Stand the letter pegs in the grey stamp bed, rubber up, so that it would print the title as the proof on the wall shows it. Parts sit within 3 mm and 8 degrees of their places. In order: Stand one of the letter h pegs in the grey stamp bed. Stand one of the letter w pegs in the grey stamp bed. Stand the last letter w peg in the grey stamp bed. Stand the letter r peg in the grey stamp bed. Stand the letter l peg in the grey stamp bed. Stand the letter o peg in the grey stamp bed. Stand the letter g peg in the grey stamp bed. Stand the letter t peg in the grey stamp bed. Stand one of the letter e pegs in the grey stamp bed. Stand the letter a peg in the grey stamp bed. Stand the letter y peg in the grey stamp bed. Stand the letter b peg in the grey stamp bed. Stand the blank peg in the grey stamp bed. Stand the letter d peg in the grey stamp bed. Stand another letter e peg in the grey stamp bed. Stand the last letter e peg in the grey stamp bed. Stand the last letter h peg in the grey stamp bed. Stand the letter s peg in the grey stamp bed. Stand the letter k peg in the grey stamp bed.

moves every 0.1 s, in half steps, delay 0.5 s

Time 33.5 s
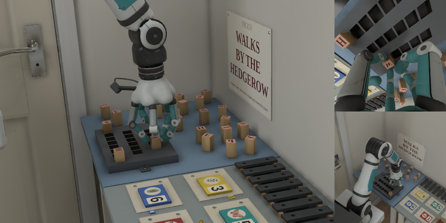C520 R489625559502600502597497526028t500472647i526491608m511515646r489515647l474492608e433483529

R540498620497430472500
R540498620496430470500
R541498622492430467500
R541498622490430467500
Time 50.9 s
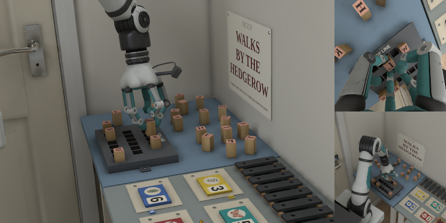C520 R483624572508597478403502475016t500477647i526491608m507510647r493510646l474492608e428485541

hold
hold
Rt500490500m504506500r496506500
Rt500488498
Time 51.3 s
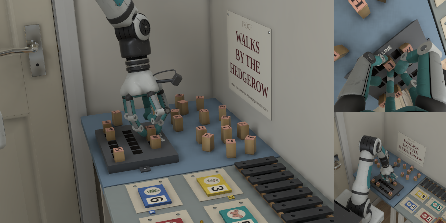C520 R483628572508597478403502475016t500477647i526491608m507510647r493510646l474492608e430487543

Rt500489497m504506500r496506500
Rt500497500r497504501
Rt500503502m500500501r499501501
Rt500506502r500499501
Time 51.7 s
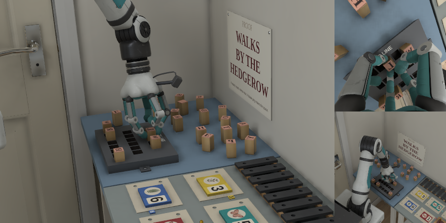C520 R483629572508597478403502475016t500477647i526491608m507510647r493510646l474492608e431488543

Rm499499500
Rr501499500
hold
hold
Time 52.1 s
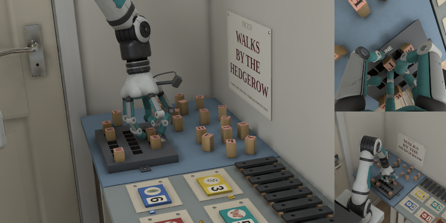C520 R483629572508597478403502475033t500465645i526491608m511515646r489516646l474492608e431488543

R500486496
R500472496
R499462498
R500462500
R507474500503502501500
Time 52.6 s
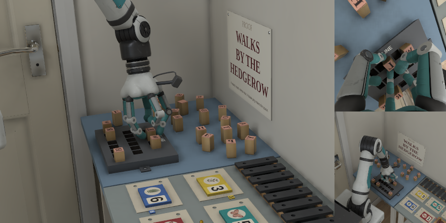C520 R483629572508597478403502475028t500471647i526491608m511515646r489515647l474492608e430488543

R521490504504506500500
R556498516511518496500
R591500528517530493500
R615498537523538491500
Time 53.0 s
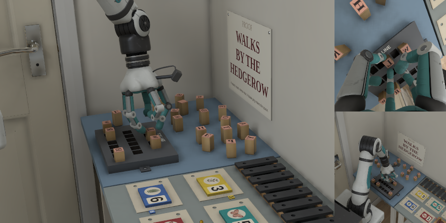C520 R483624572508597478403502475028t500471647i526491608m510515646r489515647l474492608e428485541

R626498540525542492500
R628498541528544493500
R623500539527542495500
R596504529521532497500
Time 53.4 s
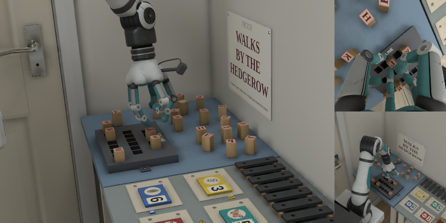C520 R489621574508598482402504481028t500471647i526491608m510515646r489515647l474492608e430486540

R564508518515522498500
R531506510508512498500
R510504501503504498500
R499502498
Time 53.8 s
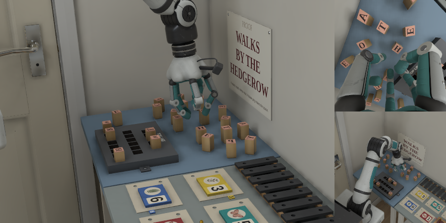C520 R512621582509599495401509509028t500471647i526491608m510515646r489515647l474492608e442496541

hold
hold
R499506498
R499514498
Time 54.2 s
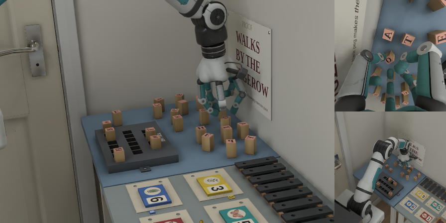C520 R531623588510599506405508532028t500471647i526491608m510515646r489515647l474492608e450505541

R499522498
R499524498501500497500
R499520498
R499514498500500500500
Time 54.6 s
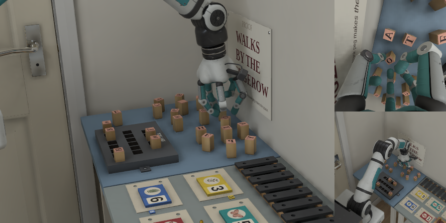C520 R531624589511599507406508532028t500471647i526491608m510515646r489515647l474492608e450505541

R499506498
hold
hold
Rt500507500m497495500r504495500
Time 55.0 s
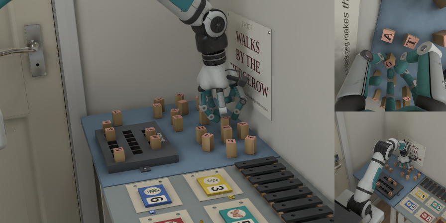C520 R531628589511599507406508532028t500471647i526491608m510515646r489515647l474492608e452507542

hold
Rt500505500m497496500
Rm498497500r502497499
Rt500504499m497496499r502495498
Rt500505498m496494498r503494498
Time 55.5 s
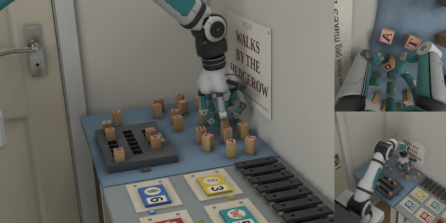C520 R531630589512599507406509532028t500471647i526491608m510515646r489515647l474492608e452508543

Rt500507497m496494497r503493497
Rt500508496m496493495r503492496
Rt500510495m497494496
Rt500511494m498496496r504493495
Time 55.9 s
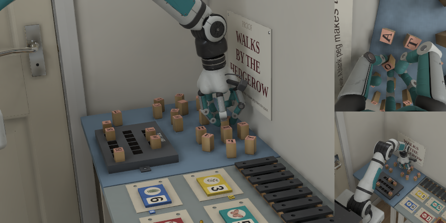C520 R531630589512599507406509532019t500476648i526491608m508511648r492512647l474492608e452508543

hold
hold
R498484497
R498468497500502500500
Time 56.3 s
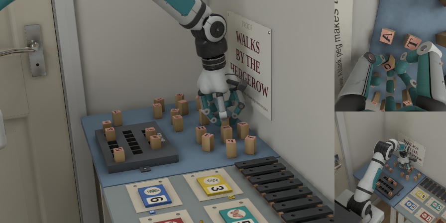C520 R531630589512599507406509532017t500476647i526491608m507510647r492510647l474492608e452508543

R488442495501512502500
R472426496502526503500
R446428495503552505500
R423444492502576508500
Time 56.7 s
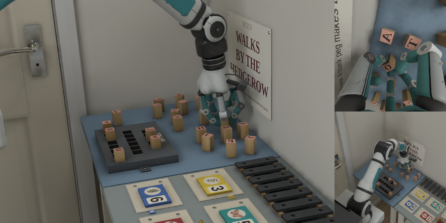C520 R531630589512599507406509532017t500478646i526491608m507511647r493511647l474492608e452508543

R413466491502586511500
R412488489501588509500
R413498491501590509500
R413498491500590507500
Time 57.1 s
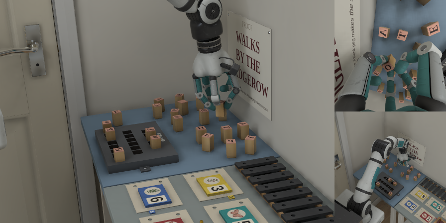C520 R527617588511599506412507546017t500478646i526491608m507511647r493511647l474492608e448501541

R413498491499588505500
R413498491498588504500
R413498491498590504500
R413500491497590502500
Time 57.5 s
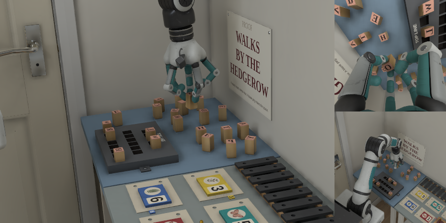C520 R508612587508600501458502591017t500478646i526491608m507511647r493511647l474492608e437490539

R413500491495590503500
R413500491494588501500
R415504490495586499500
R423512492495578499500
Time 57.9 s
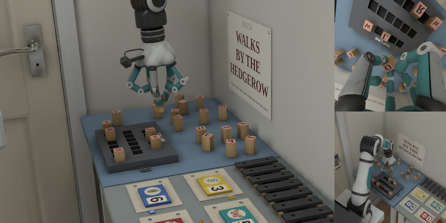C520 R489612585504600496523503597017t500478646i526491608m507511647r493511647l474492608e428483538

R440522493495562499500
R462526495497540499500
R483520494498518501500
R496510498
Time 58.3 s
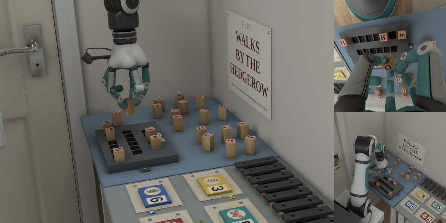C520 R470612583500600491579506561017t500478646i526491608m507511647r493511647l474492608e420479537

hold
hold
hold
R499504498499500498500
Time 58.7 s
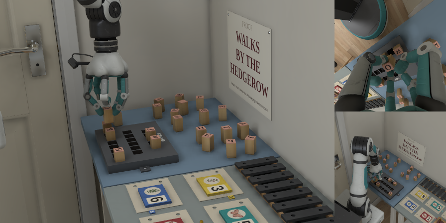C520 R459617582497599489597506525017t500478646i526491608m507511647r493511647l474492608e416478538

R497512499498502497500
R497518499
R497524499499500498500
R499526498
R499524498
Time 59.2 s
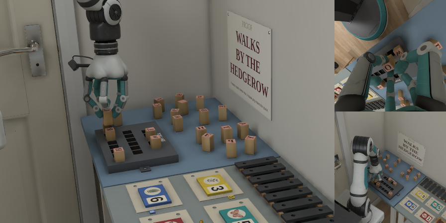C520 R459618582496599488597506525017t500478646i526491608m507511647r493511647l474492608e417479539

R498520497500500500500
R499516498
R499512498
R498510497
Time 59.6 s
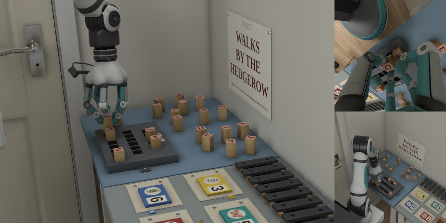C520 R458623583498599487597505524017t500478646i526491608m507511647r493511647l474492608e418481542

R498506497
hold
hold
Rt500494500m503504500r497504500
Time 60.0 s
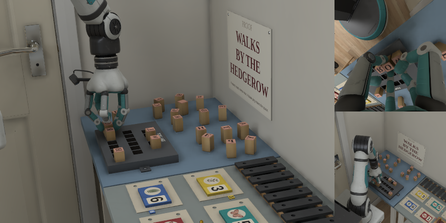C520 R458628583498599487597505524017t500478646i526491608m507511647r493511647l474492608e421483545

Rt500491500m504506500r496506500
Rt500489500m505506500r495506500
Rt500496500m503504500
Rt500502500m501500500r499500500
Rm499498500
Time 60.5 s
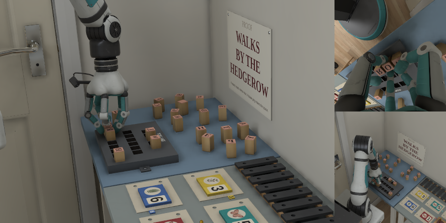C520 R458629583498599487597505524017t500477646i526491608m507511647r493511647l474492608e421484545

Rr501498500
hold
hold
R501488497
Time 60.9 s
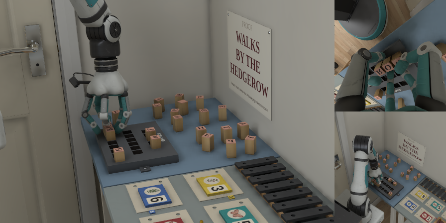C520 R458629583498599487597505524033t500468646i526491608m512517646r488517647l474492608e421484545

R502476499
R512464505
R527460514
R555472530
R579488544
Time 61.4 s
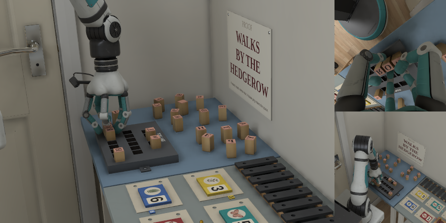C520 R458629583498599487597505524028t500471646i526491608m511515646r489515647l474492608e421484545

R593498552
R597498554502504499500
R597498554505518497500
R595500551510536494500
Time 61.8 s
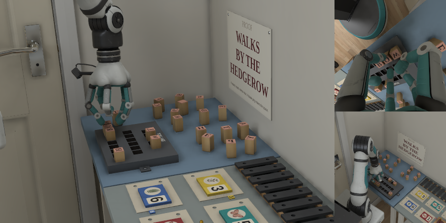C520 R461622584498599487597505524028t500471646i526491608m511515646r489515647l474492608e420482543

R585504545517548493500
R568506537517552493500
R541506522513538495500
R519504509507518496500
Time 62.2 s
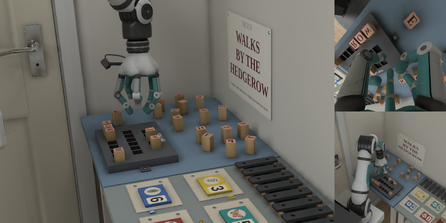C520 R481621596498599487597505523028t500471646i526491608m511515646r489515647l474492608e430491549

R505500501503506498500
hold
hold
R496506498
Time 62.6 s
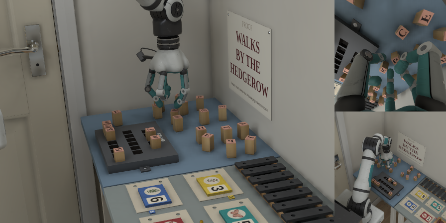C520 R498622605498600495600501496028t500471646i526491608m511515646r489515647l474492608e439500552

R496514498502498499500
R496522498
R498526497500498500500
R498524497
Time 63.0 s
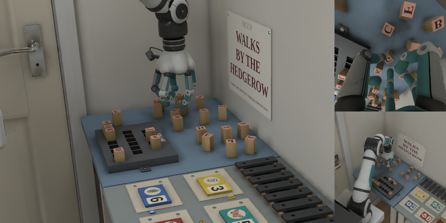C520 R502623608500600500598500482028t500471646i526491608m511515646r489515647l474492608e440502552

R499516498
R499506498
hold
hold
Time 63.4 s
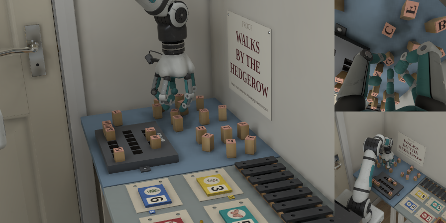C520 R502626608500600500599500483028t500471646i526491608m511515646r489515647l474492608e440503553

Rt500506501m496494500r504495500
hold
Rt500505500m497496500
Rt500503499m499498500
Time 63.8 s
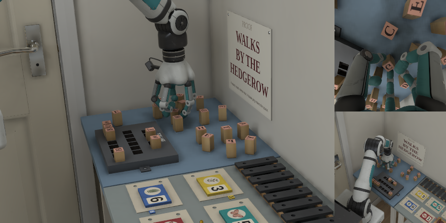C520 R502631608500600500599500484028t500471646i526491608m511515646r489515647l474492608e442505554

Rt500505499m498497499r502496499
Rt500506498m497495499r502495498
Rt500507497m497494498r503494497
Rt500508496m497493497r503493496
Rt500509495m497493496r503493495
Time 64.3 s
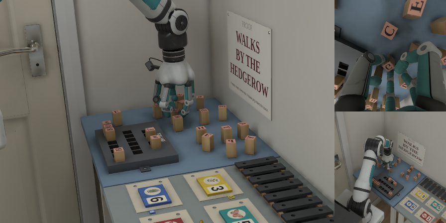C520 R502630608500600500599500484019t500476647i526491608m508511647r492511647l474492608e442505554

Rt500510495m497493495r503492495
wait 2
R498488497
R497472495
R489452485500496500500
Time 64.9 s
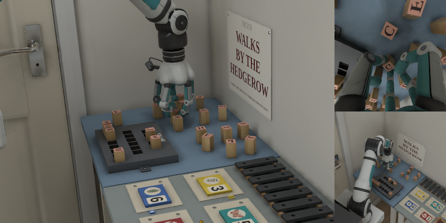C520 R502630608500600500599500484017t500477647i526491608m507510648r493510647l474492608e442505554

R476440470500492500500
R452450442500486500500
R433470418500480500500
R422488407500476500500
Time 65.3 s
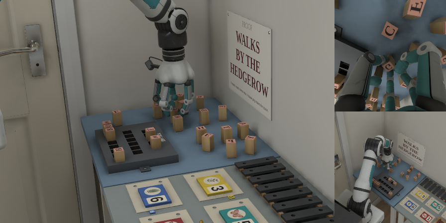C520 R502629608500600500599500484016t500477647i526491608m507510647r493510647l474492608e441504553

R418496404500476500500
R420498403498476501500
R420498403498474501500
R423500408498476501500
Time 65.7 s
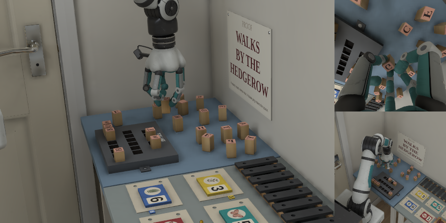C520 R494619599500600500600500492016t500477647i526491608m507510647r493510647l474492608e435494547

R431500418498480501500
R453498444500486500500
R476498470500492500500
R490498487
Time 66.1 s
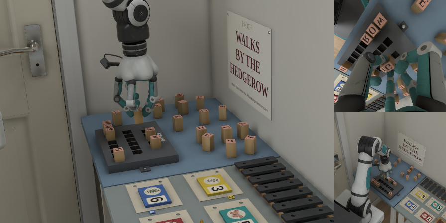C520 R477618578501600500599499511016t500477647i526491608m507510647r493510647l474492608e425481536

R497500495499500503500
hold
hold
R501504497
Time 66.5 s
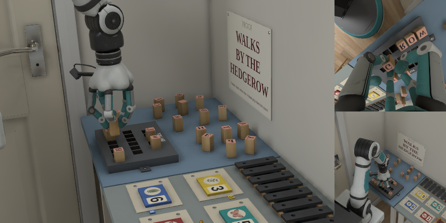C520 R464618563501600501597499524016t500477647i526491608m507510647r493510647l474492608e416474527

R501510497499500503500
R501518497
R501524497
R501526497
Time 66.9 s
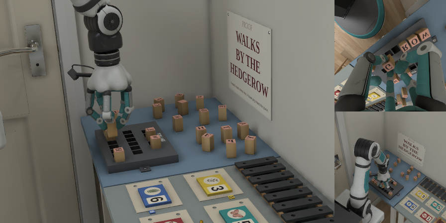C520 R463618563500600500597500525016t500477647i526491608m507510647r493510647l474492608e415473526

R501522497
R499520498
R499516498
R499514498
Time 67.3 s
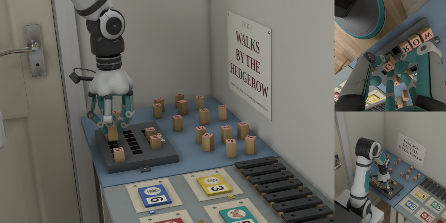C520 R464622563499600500597501525016t500477647i526491608m507510647r493510647l474492608e418475528

R499510498
R499506498
hold
hold
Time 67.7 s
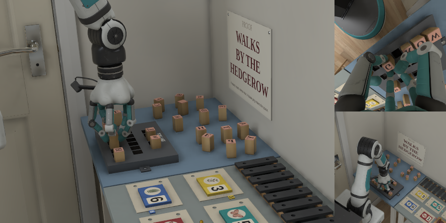C520 R464627563499600500597501525016t500477647i526491608m507510647r493510647l474492608e421477530

hold
Rt500489500m504506500r496506500
Rt500487498
Rt500488497m504506500r496506500
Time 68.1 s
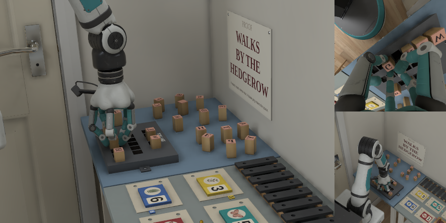C520 R464629563499600500597501525016t500477647i526491608m507510647r493510647l474492608e423478532

Rt500497500r498503501
Rt500504502m501500500r500500501
Rt500507502m500499500
Rr501499500
hold
